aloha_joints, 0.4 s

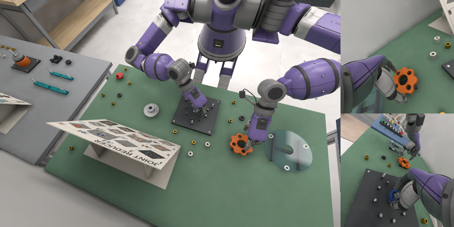R joints 74 37 -59 127 57 -74 10, 394 -1 50, 0 0 -100, 42 91 0, 30, tips 15 21 124, 24 66 125, 6 66 125, -10 42 56. L joints 131 64 -122 128 43 -65 88, 477 230 60, 0 0 -100, -99 -15 0, 50, tips 15 -2 125, 15 -91 125, 6 -44 75, -10 -40 66. Torso joints 416. Base. Camera 774 58 696, -42 -24 -88, -36 93 -8
[2.288, 1.111, -2.123, 2.242, 0.756, -1.132, 1.541, 0.52, 0.015, -0.002, 0.125, 0.015, -0.091, 0.125, 0.006, -0.044, 0.075, -0.010, -0.040, 0.066, 1.289, 0.653, -1.028, 2.220, 0.988, -1.285, 0.180, 0.31, 0.015, 0.021, 0.124, 0.024, 0.066, 0.125, 0.006, 0.066, 0.125, -0.010, 0.042, 0.056, 0.416, 0.000, 0.000, 0.000]

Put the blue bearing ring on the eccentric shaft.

[2.288, 1.111, -2.123, 2.242, 0.756, -1.132, 1.542, 0.53, 0.015, -0.002, 0.125, 0.015, -0.091, 0.125, 0.006, -0.043, 0.074, -0.010, -0.040, 0.065, 1.273, 0.670, -1.028, 2.221, 0.983, -1.268, 0.167, 0.16, 0.016, 0.035, 0.122, 0.023, 0.060, 0.124, 0.006, 0.060, 0.124, -0.010, 0.042, 0.057, 0.416, 0.000, 0.000, 0.000]
